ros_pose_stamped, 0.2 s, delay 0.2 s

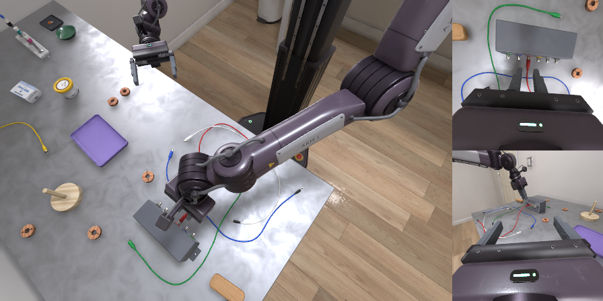R 342 -270 957, 57 82 -9, 82 -57 3, 110. L 564 88 901, 33 -9 -94, 7 -99 12, 23. Base. Camera 538 247 1490, -27 -31 -91, -68 74 -5
right_pose: {position: {x: 0.3418, y: -0.2704, z: 0.9573}, orientation: {x: -0.647, y: -0.352, z: -0.604, w: 0.304}}
right_gripper: {position: 0.1100}
left_pose: {position: {x: 0.5636, y: 0.0875, z: 0.9010}, orientation: {x: 0.984, y: 0.042, z: 0.167, w: 0.052}}
left_gripper: {position: 0.0229}
base: {forward: 0.0000, left: 0.0000, turn_left: 0.000}

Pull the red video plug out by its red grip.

right_pose: {position: {x: 0.3418, y: -0.2705, z: 0.9573}, orientation: {x: -0.647, y: -0.353, z: -0.604, w: 0.303}}
left_pose: {position: {x: 0.5683, y: 0.0848, z: 0.8815}, orientation: {x: 0.984, y: 0.042, z: 0.167, w: 0.052}}
base: {forward: -0.0001, left: 0.0000, turn_left: 0.000}
